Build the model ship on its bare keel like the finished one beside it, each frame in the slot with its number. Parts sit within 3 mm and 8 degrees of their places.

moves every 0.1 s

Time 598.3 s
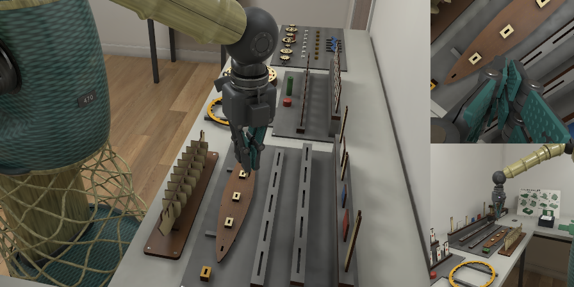C534 R509610401500600500591500542004e406498370

R457495486500461501500e457514464
R457499485500461501500e457517465
R457503485500462501500e459520466
R458507486500464501500e460522468
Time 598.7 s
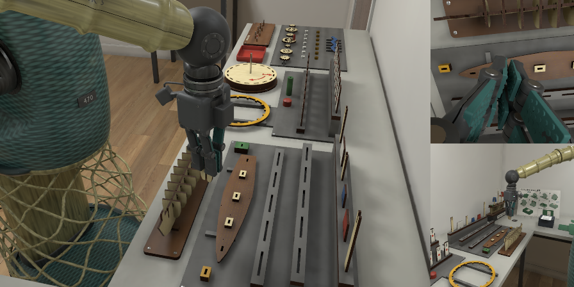C534 R490609395500600500552499585004e386505354

R461511487500471501500e464521474
R466514489500480501500e469518480
R476516492500490501500
R485517495
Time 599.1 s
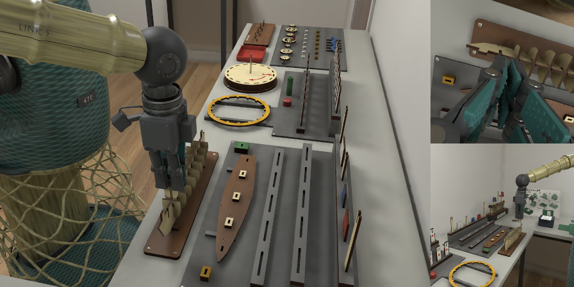C534 R476615390500600501523499597004e373513345

R493514498
R498510500
R500505501
hold
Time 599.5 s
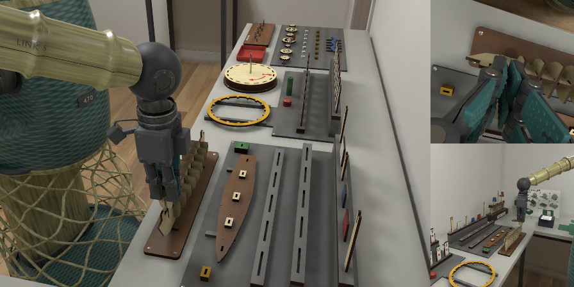C534 R474619389499600501523500597004e373514344

hold
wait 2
R500505500
R500510500
R501513500e505506496
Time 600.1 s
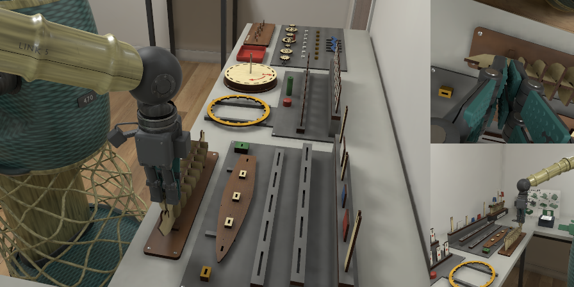C534 R474622389499600501523499597004e374515344

R501513500
R500511500
R500510501
R500511501
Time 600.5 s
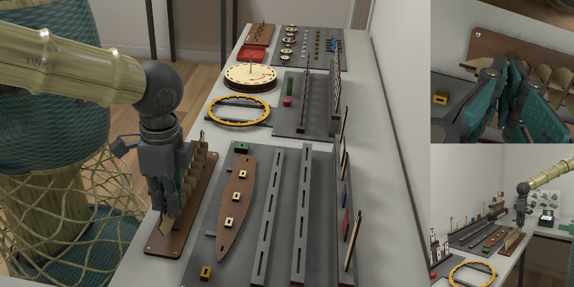C534 R474627389499600501523499597004e376517343

R500513501
R500511500
R500508500
hold
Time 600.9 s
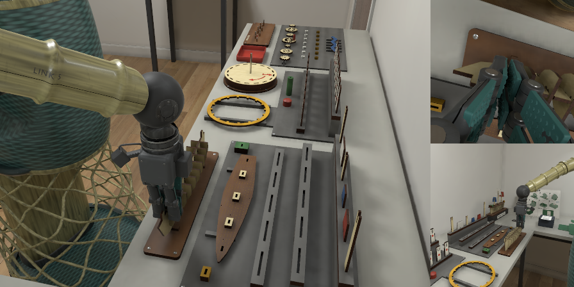C534 R474631389500600501523499597004e378518343

hold
R500501500
hold
R500501500500500501510
R500500500500500500507e500503498
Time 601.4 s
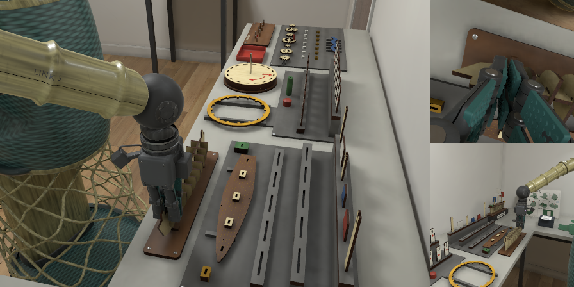C534 R474632389499600501523500597006e378518343

R501500500500500500500e500503498
R500499500
R500498501
R500493501
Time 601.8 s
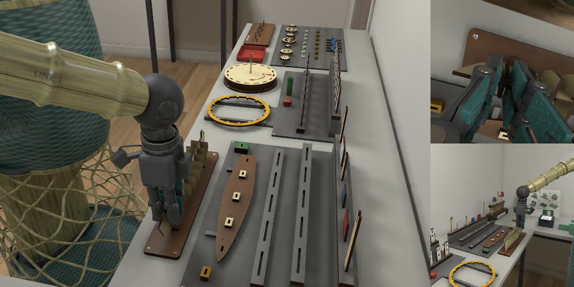C534 R474632389499600501523499597013e378518342

R500486501
R502475501
R505468503500500500529e492492505
R515472509e506491508
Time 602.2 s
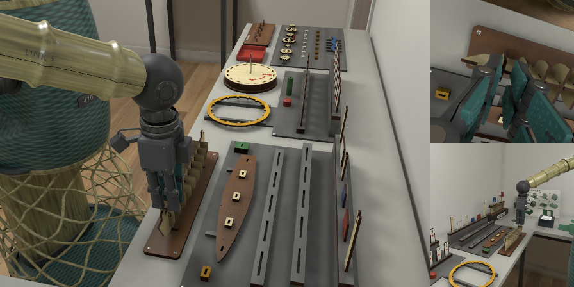C534 R475622390500600501523499597014e375515344

R527482515e525490512
R539495523e543491516
R546505527e553495519
R547514527e557500520
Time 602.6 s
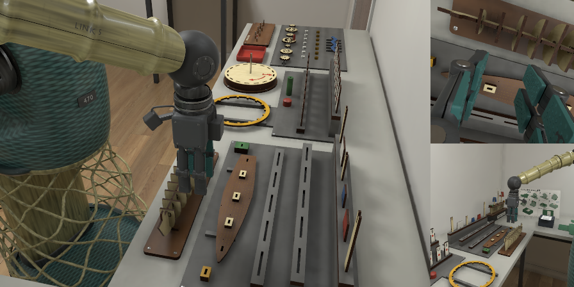C534 R490618399499600501523500597042e392511351

R545520526e555505519
R539523523e549509517
R532524519e541511514
R522523513e530511509
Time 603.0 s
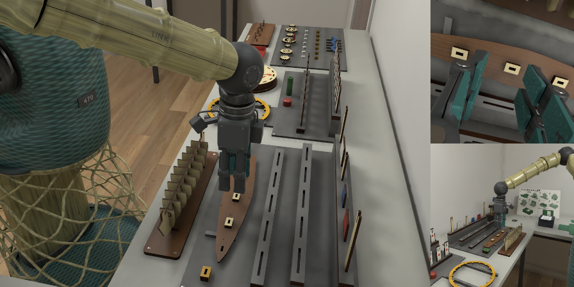C534 R506626408498600500523500597042e413514359

R514522508e521510505
R506517503e512507502
R502511501e505504500
R500505500e501502499
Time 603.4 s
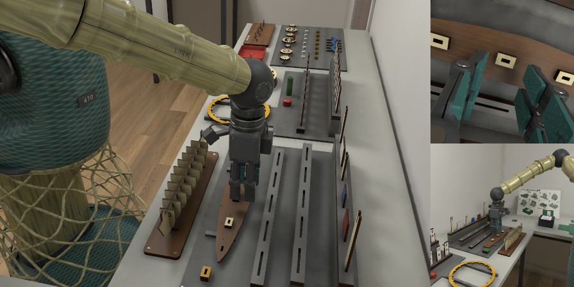C534 R511635411499600501523500597042e420518360

Re500501499
hold
hold
R499501500499500498500
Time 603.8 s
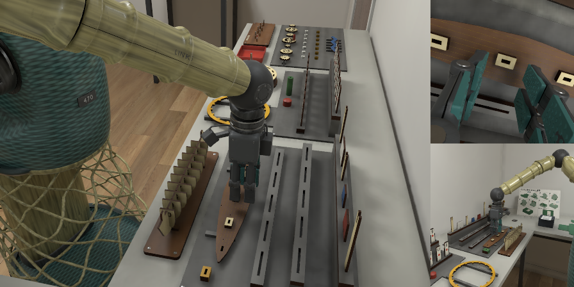C534 R511635411499600501523499597042e420518360

R499503500499500496500
R498505501499500496500
R499508500
R500509500500500499500
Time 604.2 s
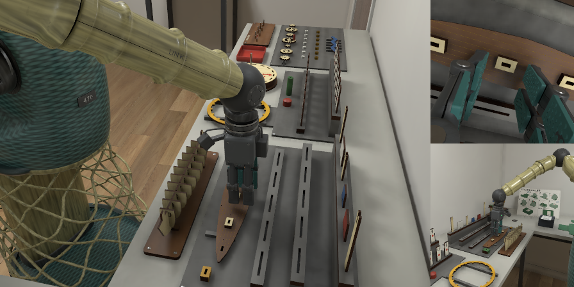C534 R511638411504600499523500597042e419517360

R500509501
hold
R500501500
R500500500500500500460
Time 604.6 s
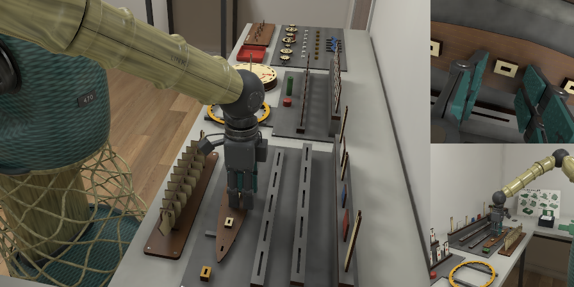C534 R511640411504600500523499597042e420518360

R500500500500501500460
R500500500500500500460
R500500500500500500471
hold
hold
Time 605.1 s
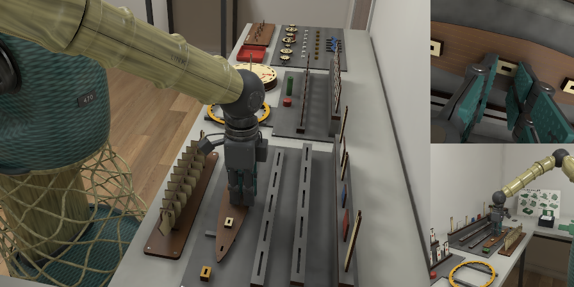C534 R511640411504600499523500597021e420517360

hold
hold
R500494500e497500499
R499485501e492496499
R495471502e486490499
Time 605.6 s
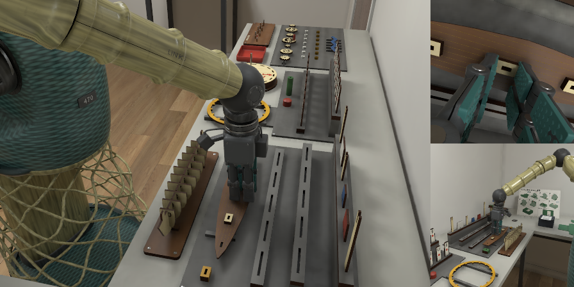C534 R510635411504600500524499597021e418517360

R490460503500500501500e480484500
R479456505500500503500e472481499
R468460508e467482497
R460471510501499503500
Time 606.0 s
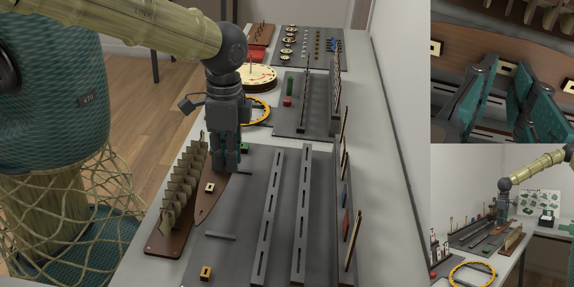C534 R502619413503600499523500597021e406509359

R457482510501499503500
R463494509501500503500e476493496
R471503507e484498496
R483509504e494501497
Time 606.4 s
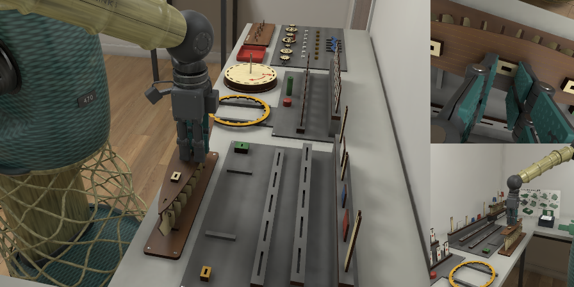C534 R485616417500600501523499597021e395505358

R492511502e501502498
R498511501e504503499
R500508501e504503500
R500503500
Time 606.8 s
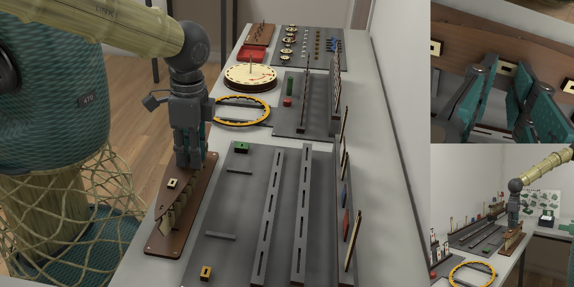C534 R484620417499600501523499597021e396506357

R500500500
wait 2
R500501501
R500503501
R500505501
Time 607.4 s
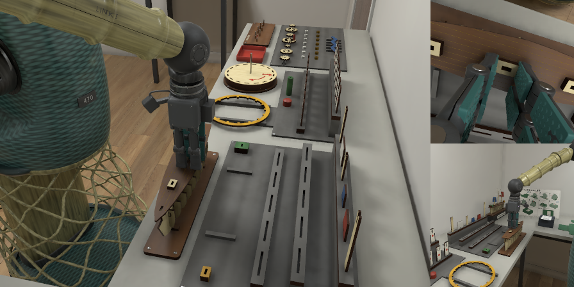C534 R484621417499600501523499597021e396506357

R500506500
R500506500
R500505500
R500505500
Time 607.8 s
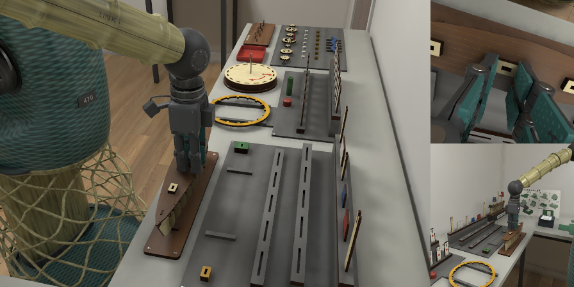C534 R484623417499600501523499597021e398507357

R500506500
R500506500
R500504501
R500503501
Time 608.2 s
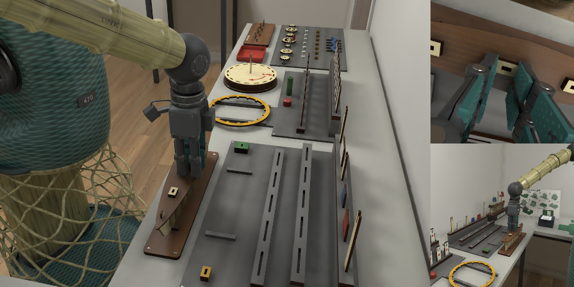C534 R484625417499600501523499597021e399507357

hold
R500502500500500500500
hold
hold
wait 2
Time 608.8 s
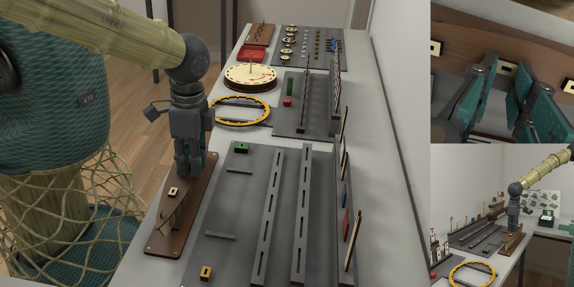C534 R484625417499600501523500597021e399507357

R500500500
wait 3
R500500501500500500512
hold
hold
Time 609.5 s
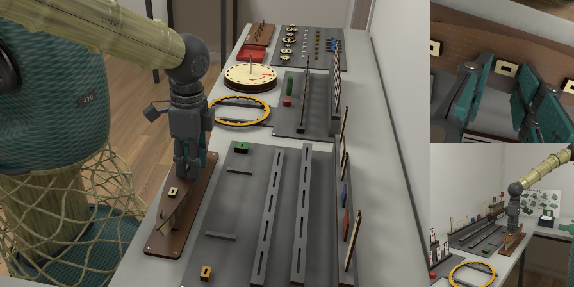C534 R484625417499600501523499597034e399507357

hold
R500498500
R500493500
R503488505500500500511
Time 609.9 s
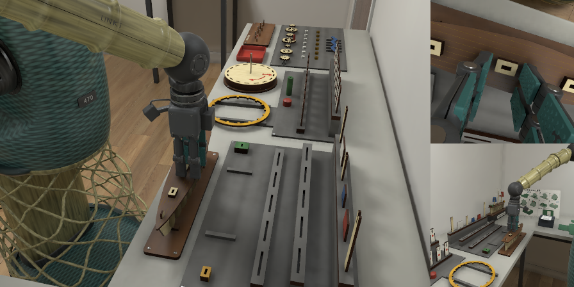C534 R484625417499600501523500597033e398506358

R509485514
R517487525e519493516
R525492537e532494522
R530498544e542496528
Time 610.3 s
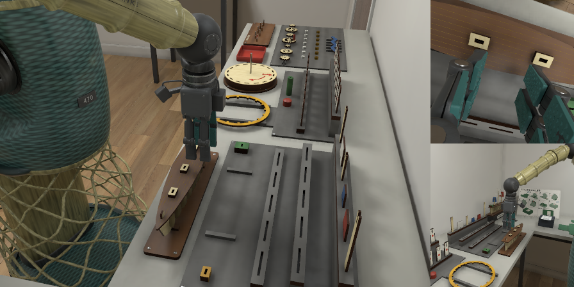C534 R491619427499600501523500597044e406503365

R531504547e545499531
R531509547501500500500e546502532
R530514546e546506532
R529519542e543509531
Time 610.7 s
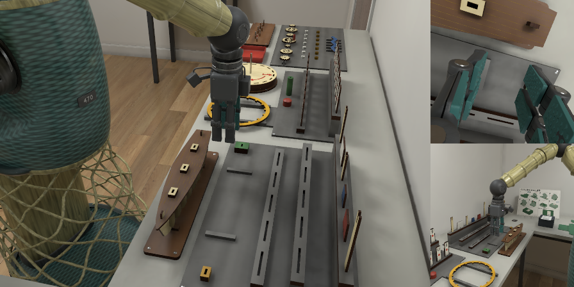C534 R504622447498600501523500597044e426504379

R525523536e538512527
R518524527
R511524516501499499500
R505522508
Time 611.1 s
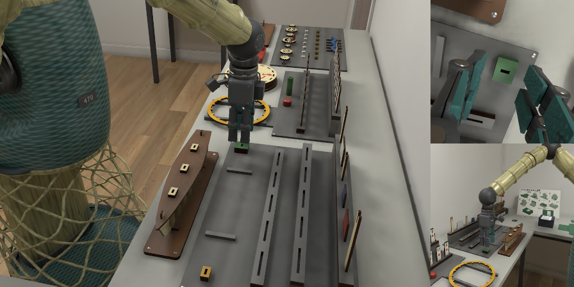C534 R512633460498600501522499597044e440509389

R502516503
R501509500
hold
hold
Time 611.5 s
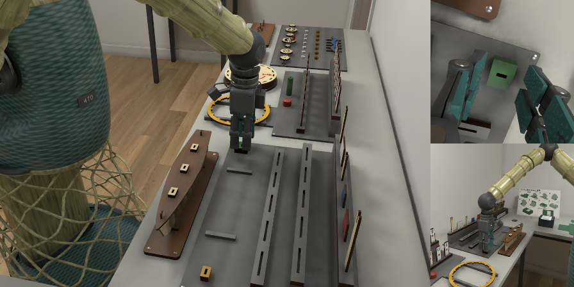C534 R513637460499600502522499598044e443511390

hold
hold
R499506500500501501500
R499511500e506507499
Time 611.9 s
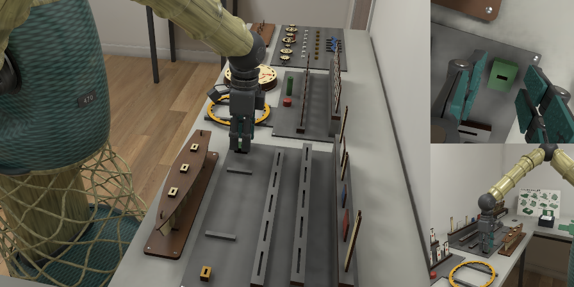C534 R513638460499600502523499597044e443511390

R500513501
R500511500
R500506500
hold
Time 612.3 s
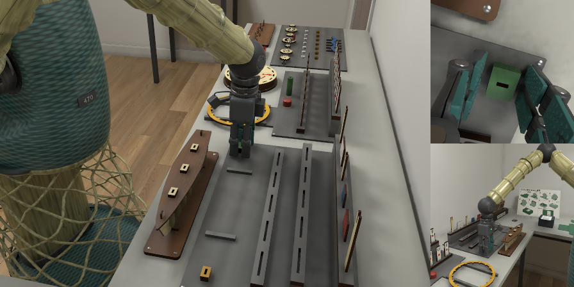C534 R513643460498600502523499597044e446513391

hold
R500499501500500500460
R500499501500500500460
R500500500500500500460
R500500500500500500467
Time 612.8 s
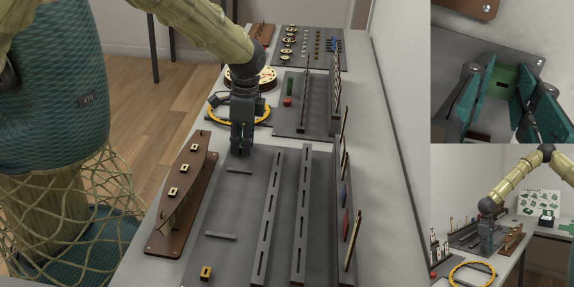C534 R513643460498600502523499597027e446513391

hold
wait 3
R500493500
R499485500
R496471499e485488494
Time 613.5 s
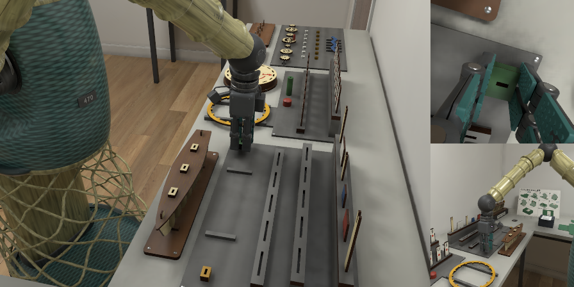C534 R513638460498600502523499597028e444512391

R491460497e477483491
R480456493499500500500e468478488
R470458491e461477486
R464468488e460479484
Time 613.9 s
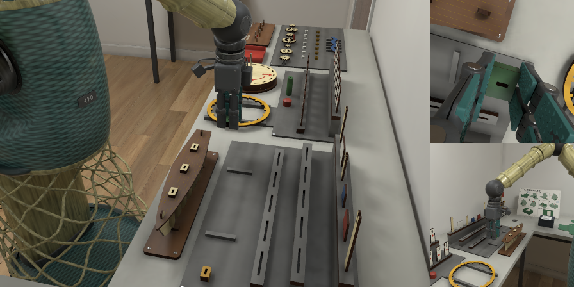C534 R503620457499600501523499597028e430502386

R462479487e463484484
R466492488e471489486
R472501491e480495490
R483508495e492499494
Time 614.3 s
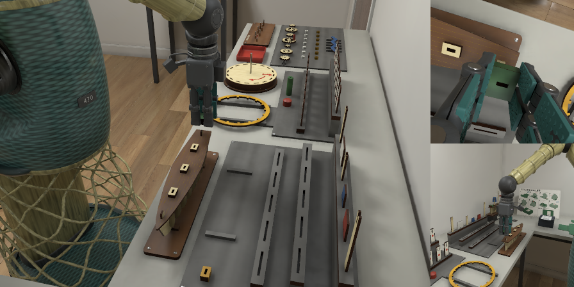C534 R489617452499600501523499597027e417497380

R493511498e501502498
R499510500e505502500
R500508500e504502501
Re502501501
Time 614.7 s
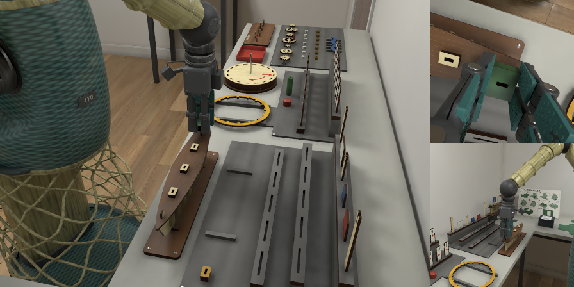C534 R488621452498600501523500597027e418498379

hold
hold
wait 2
R500501501500500499500
R500503501
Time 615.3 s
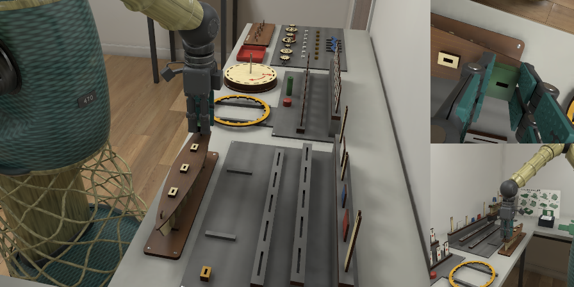C534 R488621452499600501523499597027e418498379

R500504501
R500505500
R500505500
R500504500
